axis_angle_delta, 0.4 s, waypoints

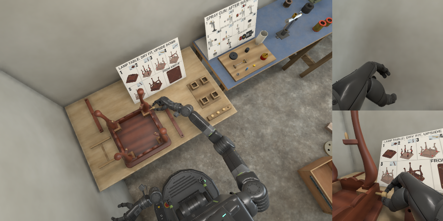R 710 -73 46, 26 76 -59, 92 -1 39, 5, tips 16 32 124, 16 58 125, 6 45 62, -10 43 56, -22 42 51. L 265 395 83, 38 82 -43, 58 -57 -58, 54, tips 15 -12 125, 24 -81 126, 6 -82 126, -10 -40 66, -21 -39 60. Base. Camera 327 57 1181, 27 -15 -95, -49 -87 0

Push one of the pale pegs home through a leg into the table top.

right position: 0.0 1.0 0.0; gripper: 0.0; thumb: 0.2 1.8 -0.6; index: 0.3 -1.5 -0.6; middle: 0.0 0.0 0.0; ring: 0.0 0.0 0.0; little: 0.1 -0.1 0.0
left position: 0.0 0.0 0.0; gripper: 5.4; thumb: 0.0 0.0 0.0; index: 0.0 0.0 0.0; ring: 0.0 0.0 0.0; little: 0.0 0.0 0.0
base: 0.0 0.0 0.0
